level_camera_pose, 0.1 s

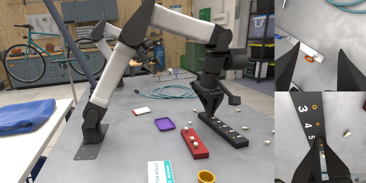R 228 283 529, -8 97 22, -96 -2 -27, 10. L 104 231 1085, 52 82 -24, -83 41 -39, 75. Camera 326, -3 32 95, 100 9 0
R557571382492597522404498473010 L526558521552582476417541461075

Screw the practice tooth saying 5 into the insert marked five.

R556571382499597524400498503008
